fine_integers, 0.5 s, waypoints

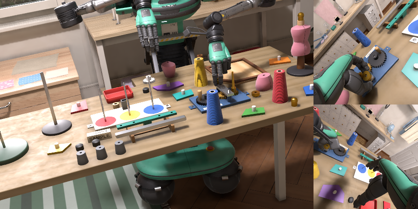R 452 -95 205, 1 -1 -100, 100 0 1, 96, tips 15 -12 123, 21 106 124, 4 106 125, -13 107 122, -28 104 102. L 568 111 64, 0 0 -100, -100 10 0, 32, tips 15 -23 124, 24 -71 126, 6 -70 125, -10 -42 58, -22 -41 53. Camera 2001 -186 671, -91 4 -42, 11 98 -14
45157,-9494,20480,22165,22083,72,9600,1494,-1202,12307,2112,10563,12425,395,10632,12533,-1254,10667,12163,-2815,10435,10224,56846,11149,6434,-21080,23273,72,3245,1527,-2313,12410,2443,-7116,12603,568,-7001,12539,-1002,-4241,5810,-2201,-4090,5282

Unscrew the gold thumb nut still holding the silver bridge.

45189,-9484,20484,22160,22083,70,9600,1494,-1202,12307,2112,10563,12425,395,10631,12533,-1254,10666,12163,-2815,10434,10224,56908,11267,6468,-9306,30040,-56,3332,1530,-2342,12412,2342,-7120,12503,667,-7111,12541,-1000,-3987,6400,-2164,-3982,5637
